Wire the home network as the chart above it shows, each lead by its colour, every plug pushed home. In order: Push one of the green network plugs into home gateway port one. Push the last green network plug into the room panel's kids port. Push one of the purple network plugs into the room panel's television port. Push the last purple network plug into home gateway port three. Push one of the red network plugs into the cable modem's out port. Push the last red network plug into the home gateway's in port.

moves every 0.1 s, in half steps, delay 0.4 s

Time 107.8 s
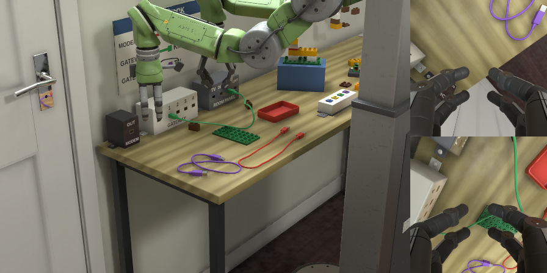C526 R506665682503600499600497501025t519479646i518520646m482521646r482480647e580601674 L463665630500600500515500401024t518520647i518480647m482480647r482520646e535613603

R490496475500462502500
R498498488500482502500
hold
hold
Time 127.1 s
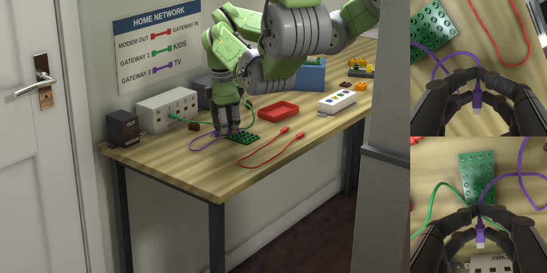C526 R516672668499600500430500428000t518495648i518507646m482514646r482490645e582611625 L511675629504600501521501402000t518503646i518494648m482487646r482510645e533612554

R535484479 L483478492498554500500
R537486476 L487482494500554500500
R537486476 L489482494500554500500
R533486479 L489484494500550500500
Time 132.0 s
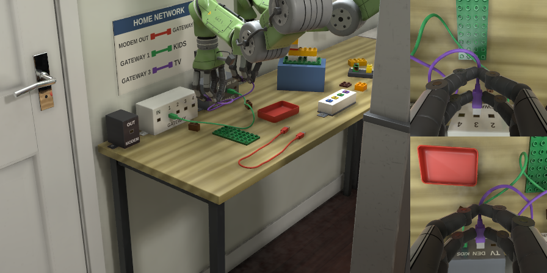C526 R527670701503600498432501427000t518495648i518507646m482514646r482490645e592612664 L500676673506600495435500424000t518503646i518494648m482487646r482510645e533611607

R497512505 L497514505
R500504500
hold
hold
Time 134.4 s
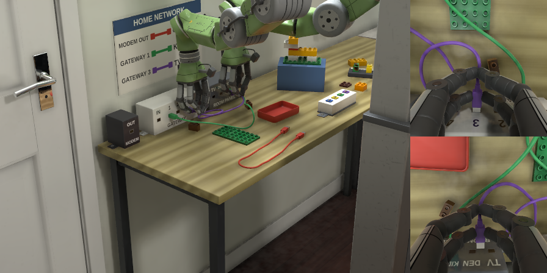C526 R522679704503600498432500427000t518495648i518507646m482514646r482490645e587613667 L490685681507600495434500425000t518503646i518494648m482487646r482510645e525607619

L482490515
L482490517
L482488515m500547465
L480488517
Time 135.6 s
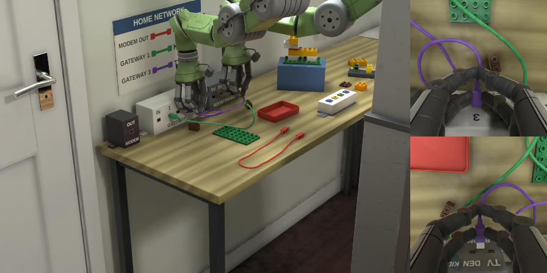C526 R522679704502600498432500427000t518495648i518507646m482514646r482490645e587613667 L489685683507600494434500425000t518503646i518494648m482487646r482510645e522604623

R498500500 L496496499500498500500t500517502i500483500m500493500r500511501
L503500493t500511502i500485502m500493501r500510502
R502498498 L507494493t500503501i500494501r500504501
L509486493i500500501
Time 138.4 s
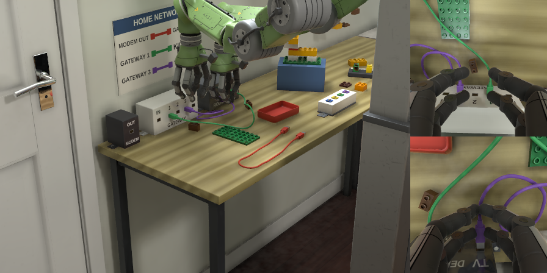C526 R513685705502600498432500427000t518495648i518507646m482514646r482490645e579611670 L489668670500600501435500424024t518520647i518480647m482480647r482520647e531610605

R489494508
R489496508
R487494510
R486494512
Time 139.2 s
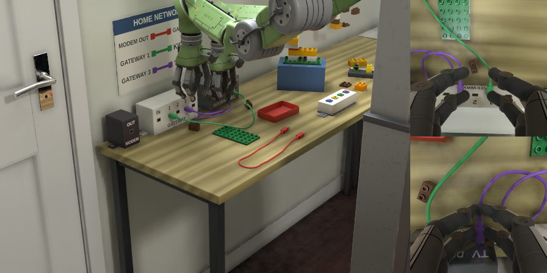C526 R511685707503600498432500427000t518495648i518507646m482513646r482490645e575609672 L489668670500600501434500424024t518520647i518480647m482480647r482520647e531610605

R477492520
hold
R496504503500500500500
hold
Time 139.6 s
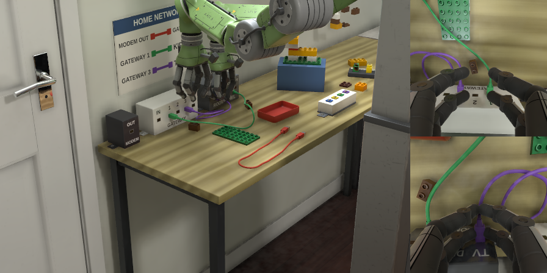C526 R510685708503600497432500427000t518495648i518507646m482513646r482490645e574608673 L490667669500600501434500424024t518520647i518480647m482480647r482520647e531610605

hold
hold
hold
hold
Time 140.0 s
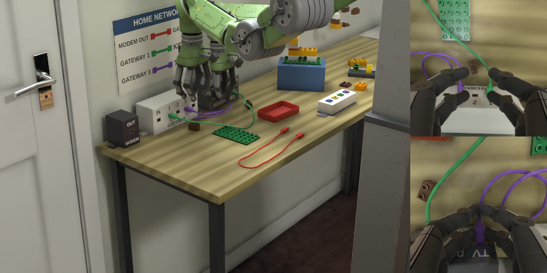C526 R511685707504600497432500427000t518495648i518507646m482513645r482490645e574608673 L489668669500600501435500424024t518520647i518480647m482480647r482520647e531610605

R494500503m500456468
R496498503t501529479i500462471m500462475r500537475
R498498500t501509492i500484490m500482492r500516492
Rt501490498i500508499m500503500r500495500
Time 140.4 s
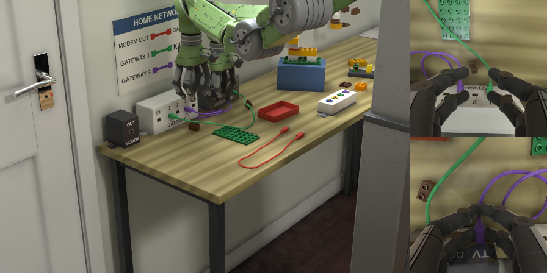C526 R511685707504600497432500427000t518495648i518507646m482513645r482490645e574608673 L489668670500600501435500424024t518520647i518480647m482480647r482520647e531610605

Rt501486499i500514501m500507501r500491501
R500498502t500486500i500517502m500508501r500490501
R504494497t500493501i500510502r500493501 L504500499500502500500
R507488495i500503501m500502501r500498501 L508498501500506500500
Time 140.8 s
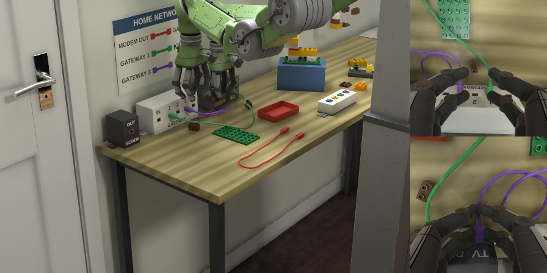C526 R510685707504600497432500427000t518492646i518506644m482513645r482487645e575609673 L489668670500600501435500424024t518520647i518480647m482480647r482520647e531610605

R513472492500504500500t500501500i500499500 L520496509500522500500
R521458493500512500500t500501500r500501500 L533494517500540500500
R538452500502530500500 L546494525500560500500
R556456510502548500500 L555494532500572500500
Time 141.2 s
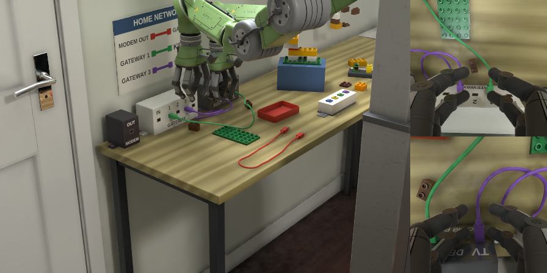C526 R510684707504600497432500427026t518479647i518521647m482521646r482479647e575609672 L489668670500600500433500426024t518520647i518480647m482480647r482520647e531610605

R571462516504566499500 L560492536500578500500
R580468520504576499500 L562492535500578500500
R584474524504580499500 L560492536500578500500
R584476524502580500500 L557494532500574500500
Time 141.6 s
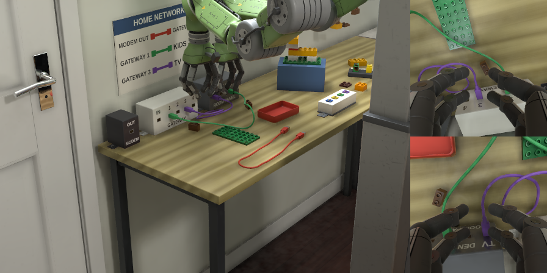C526 R517675707503600497419501441024t518480647i518520647m482520647r482480647e583611670 L498667675500600500410500456024t518520647i518480647m482480647r482520647e534610607

R584476522502580500500 L544494526500558500500
R578476521502576500500 L531496516502540500500
R561482515502560500500 L515496508502522498500
R542488510502540500500 L506498501
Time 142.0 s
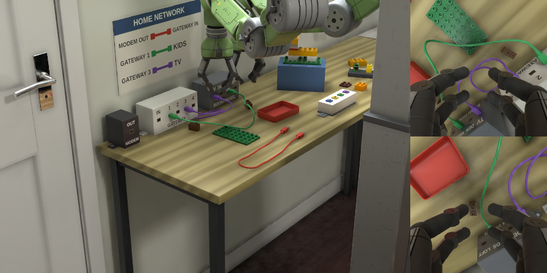C526 R532670712501600499401501484024t518480647i518520646m482520647r482480647e592613667 L508666682500600500400500503024t518520647i518480647m482480647r482520647e536610609

R521494505502520498500
hold
R500498498 L500500498
R500498498500500500500
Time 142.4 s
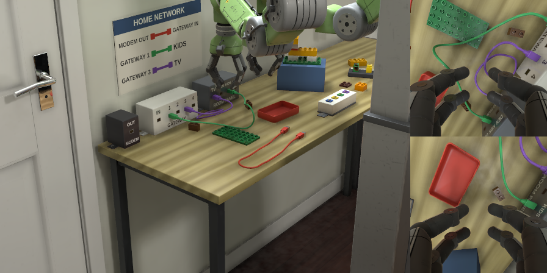C526 R547666716500600500406500534024t518480647i518520646m482520647r482480647e602616663 L514665685501600500404501528024t518520647i518480647m482480647r482520647e538610612

B499500500
B491502500
B477505500
B462508499
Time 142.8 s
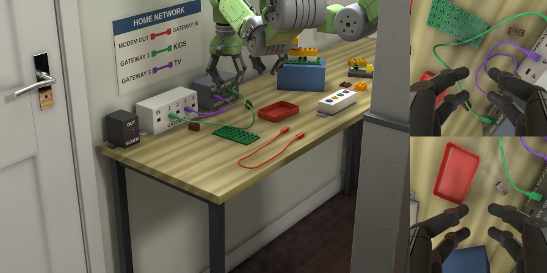C526 R547665716500600500407500537024t518480647i518520646m482520647r482480647e602615663 L514665685501600500404501528024t518520647i518480647m482480647r482520647e538610612

B450510499
B443512499
B441512499
B446511499
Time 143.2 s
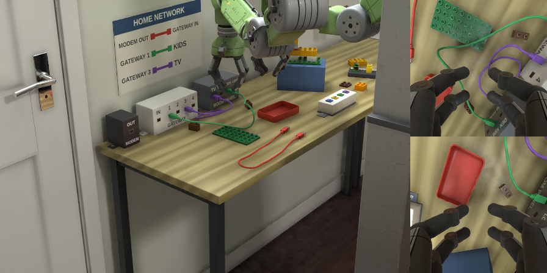C526 R551666711501600499407501537024t518480647i518520646m482520647r482480647e607615656 L518666680501600500404501528024t518520647i518480647m482480647r482520647e543610605

B456509500
R493506509 B470506500
B487503500
hold
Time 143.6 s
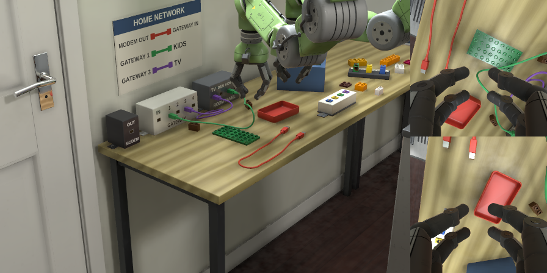C526 R568664689500600501407500537024t518480647i518520646m482520647r482480647e622615637 L534665658500600501404500528024t518520647i518480647m482480647r482520647e557610586

hold
hold
hold
hold
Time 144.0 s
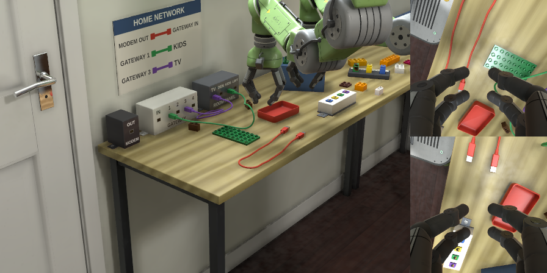C526 R572665683500600500407500537024t518480647i518520646m482520647r482480647e626615631 L538665652500600501404500528024t518520647i518480647m482480647r482520647e561610580

hold
hold
hold
hold
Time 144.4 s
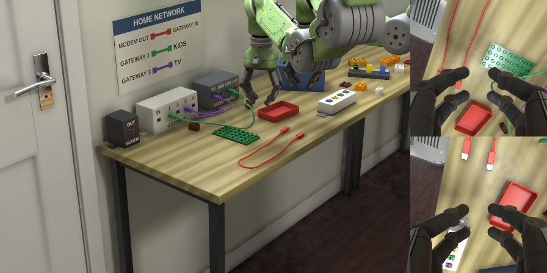C526 R571665684500600500407500537024t518480647i518520646m482520647r482480647e626616631 L538666653501600500404501528024t518520647i518480647m482480647r482520647e561610580

hold
R512504500500506500500 L509506503500504500500
R525508504500512500500 L519516507500510502500
R544518512500522500500 L535532517500518502500
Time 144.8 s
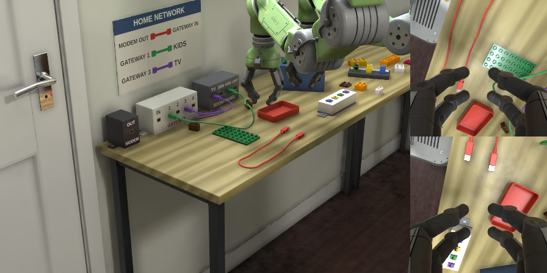C526 R571665684500600500407500537024t518480647i518520646m482520647r482480647e626615631 L538665653501600500404501528024t518520647i518480647m482480647r482520647e561610580

R557524518500528500500 L545544528500526500500
R560528521500530500500 L549552533500530500500
R554526520500528500500 L547550531500528500500
R536516513502520500500 L538540523502522500500
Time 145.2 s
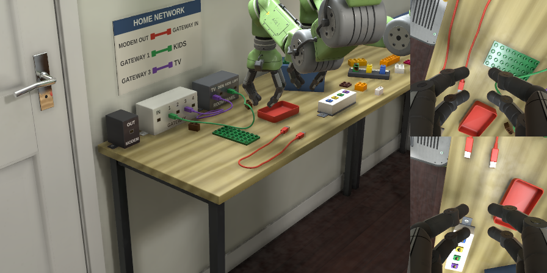C526 R576667686500600500410500544024t518480647i518520646m482520647r482480647e628616630 L541669655500600500406500535024t518520647i518480647m482480647r482520647e563610581

R519508503502510500500 L524524515502514500500
R506500499502504500500 L513510504
L504502499502502500500
hold
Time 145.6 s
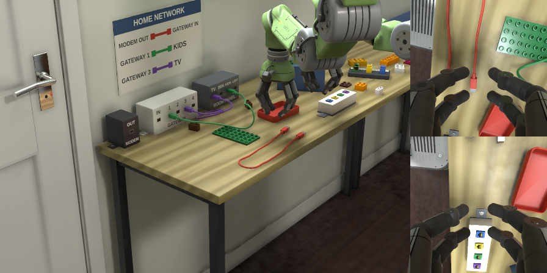C526 R586673690500600499420500560024t518480647i518520646m482520647r482480647e632619628 L550679662500600499415501552024t518520647i518480647m482480647r482520647e565611586

hold
L500498498
hold
L500504498
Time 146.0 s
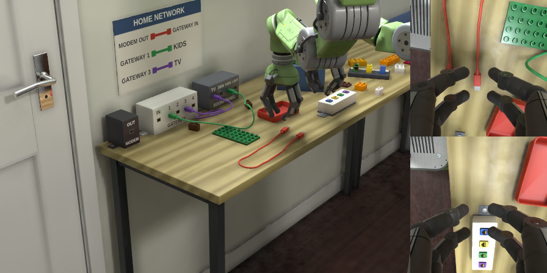C526 R587673690500600500421500562024t518480647i518520646m482520647r482480647e632619628 L552681663500600500416500555024t518520647i518480647m482480647r482520647e565611587

L502518498
L501534496
L503548495
L501550496
L502542498500498502500
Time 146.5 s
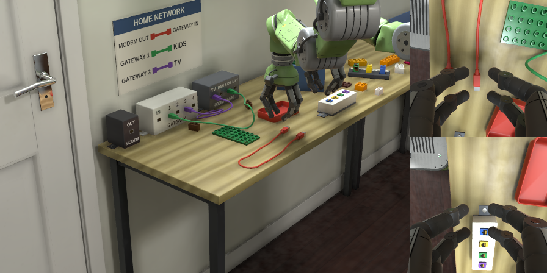C526 R587673690500600500421500562024t518480647i518520646m482520647r482480647e632619628 L552682663500600500416500554024t518520647i518480647m482480647r482520647e565611587

L502528498
L502516498
L499508496
hold
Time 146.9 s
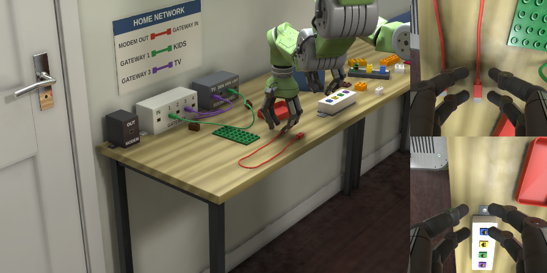C526 R587673690500600500421500562024t518480647i518520646m482520647r482480647e632619628 L552692662500600499416500554024t518520647i518480647m482480647r482520647e565612588

L500500498
hold
hold
Lt500495500i500505500m500505500r500495500
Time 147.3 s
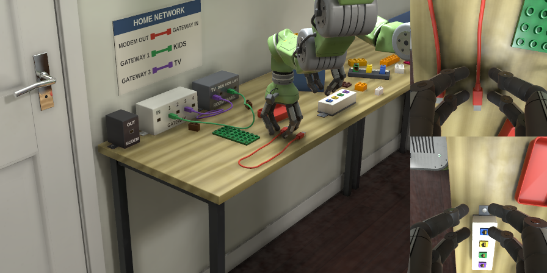C526 R587673690500600500421500562024t518480647i518520646m482520647r482480647e632619628 L552694663500600500416500554024t518520647i518480647m482480647r482520647e565612589

L501498496
Lt500495500i500505500m500505500r500495500
Lt500495500i500506500m500505500r500495500
L502500498t500495500i500505500m500505500r500495500
Lt500495500i500506500m500505500r500495500
Lt500495500i500506500m500500499r500500499
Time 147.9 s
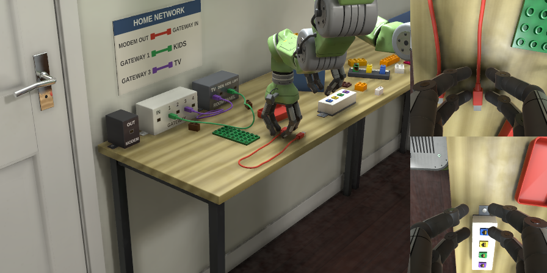C526 R587673690500600500421500562024t518480647i518520646m482520647r482480647e632619628 L553694662500600500416500554015t518515647i518484647m482484647r482516647e565612589

Lt500495500i500506500m500500499r500500499
Lt500494499i500506499
Lt500494499i500507499
Lt500498499i500503499
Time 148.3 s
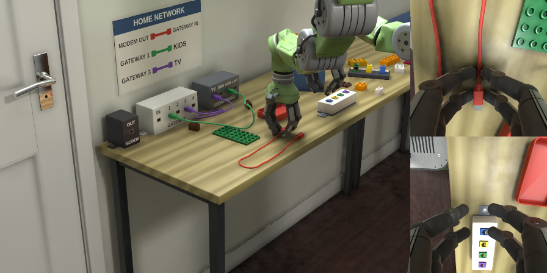C526 R587673690500600500421500562024t518480647i518520646m482520647r482480647e632619628 L553694662500600500416500554002t518509647i518491647m482486647r482514647e565612589

Lt500485493i500521490m500519492r500481492
Lt500473483i500538475m500536479r500464479
R502500498 Lt500463473i500548459m500546465r500454465
hold
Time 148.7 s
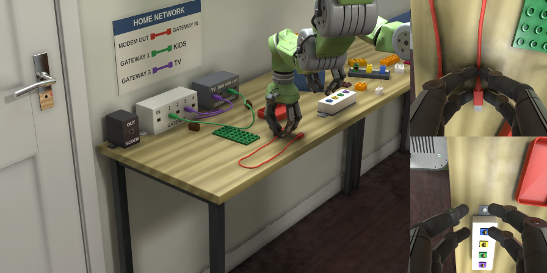C526 R587673690500600500421500562024t518480647i518520646m482520647r482480647e632619628 L553694662500600500416500554000t518508648i518491648m482485647r482515647e565612589

Lt500465474
R499498496 Lm500544466
hold
L500498498
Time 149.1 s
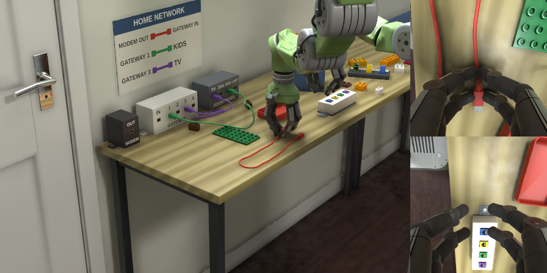C526 R587673690500600500421500562024t518480647i518520646m482520647r482480647e632619628 L553694662500600500416500554000t518506647i518492647m482489645r482512646e565612589

L500492498
L500480498
R499498496 L491460495502494500500
R497498490 L481440493500484500500
R482502474 L464424491500470500500
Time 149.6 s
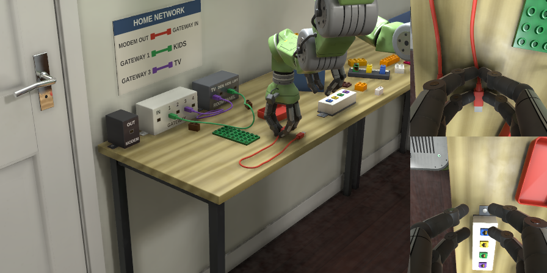C526 R587673690500600500421500562024t518480647i518520646m482520647r482480647e632619628 L553694662500600500416500554000t518506647i518492647m482489645r482512646e565612589

R467506456 L448420488500456500500
R454508434 L427438485500450500500
R447508419 L410462481500446498500
R444512409 L402490478500446498500
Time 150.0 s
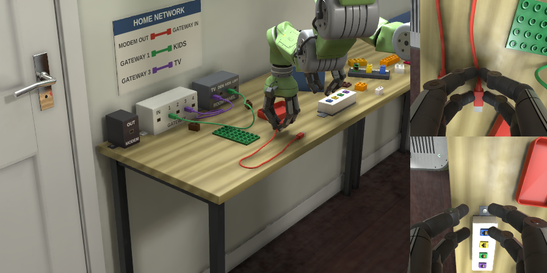C526 R587673689500600500421500562024t518480647i518520646m482520647r482480647e632619627 L551687662500600500413500550000t518506647i518492647m482489645r482512646e565612587

R445514405 L398510479498446500500
R446518409 L398524479498448502500
R449520415 L402526480500450502500
R458518433 L425520483500460502500
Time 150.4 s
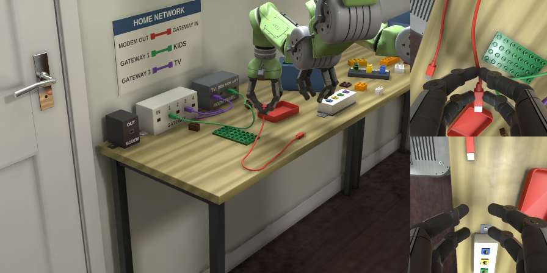C526 R577675675501600501421500562024t518480647i518520646m482520647r482480647e634620623 L534674659500600501401500513000t518506647i518492647m482489645r482512646e558609585

R471514454 L450512487500474502500
R486508474 L474506492500486502500
hold
hold
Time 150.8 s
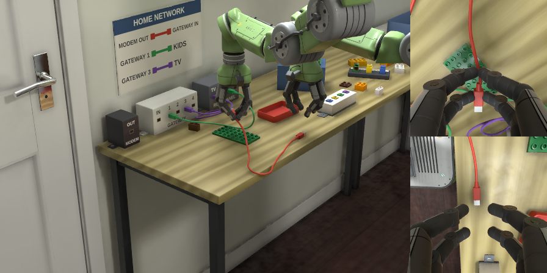C526 R566679658501600501421500562024t518480647i518520646m482520647r482480647e634622621 L514679655500600500403500477000t518506647i518492647m482489645r482512646e549606588

hold
hold
hold
R500512498
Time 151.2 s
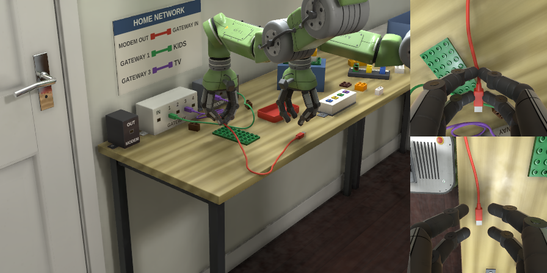C526 R563681653501600500421500562024t518480647i518520646m482520647r482480647e633622621 L509681654500600500405500468000t518506647i518492647m482489645r482512646e548606588

R499526496
R497544494
R497552494
R499548496
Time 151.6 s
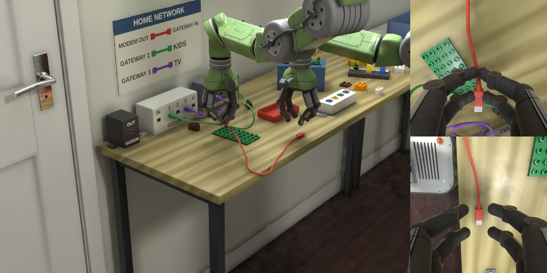C526 R563681653500600500421500562024t518480647i518520646m482520647r482480647e633622621 L509681654500600500405500468000t518506647i518492647m482489645r482512646e548606588

R500536498
R500522498500502502500
R502512498
hold
